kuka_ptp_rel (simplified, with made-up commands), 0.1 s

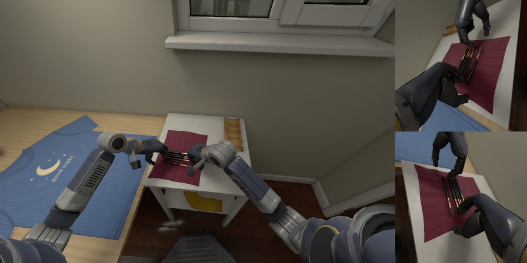R joints 33 24 -69 107 18 -77 10, 441 -20 838, 1 0 -100, 83 56 1, 39, tips 15 20 125, 24 74 125, 7 74 126, -10 40 66, -21 39 59. L joints 59 41 -75 97 60 -73 -32, 473 151 839, 1 -1 -100, -56 83 -1, 39, tips 15 -20 124, 21 -74 125, 4 -74 125, -12 -75 122, -28 -76 109. Torso joints 563. Base. Camera 111 -4 1423, 67 -4 -74, -6 -100 0

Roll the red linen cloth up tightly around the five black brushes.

R: PTP_REL {A1 2.96, A2 -2.99, A3 -3.41, A4 2.60, A5 -2.58, A6 -0.85, A7 -0.17}
R: GRIP(39.6)
L: PTP_REL {A1 4.38, A2 -1.89, A3 -2.14, A4 3.32, A5 -0.84, A6 -1.52, A7 -0.56}
